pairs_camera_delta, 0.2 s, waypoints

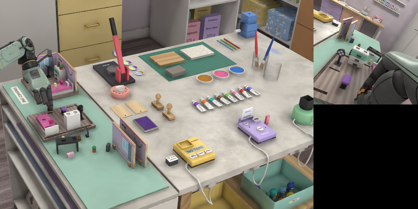R -442 2 2090, 17 87 46, 40 36 -84, 0, tips 19 43 149, 22 64 151, 8 53 80, -13 50 72. Camera 1951, 5 -85 -53

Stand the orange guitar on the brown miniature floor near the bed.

position x=-1 y=+5 z=+3 rotation rx=+0.2 ry=-0.5 rz=+0.6 thumb thumb_x=+1 thumb_y=+5 thumb_z=-2 index index_x=+1 index_y=-5 index_z=-2 middle middle_x=+0 middle_y=-1 middle_z=+1 ring ring_x=+0 ring_y=-1 ring_z=+0
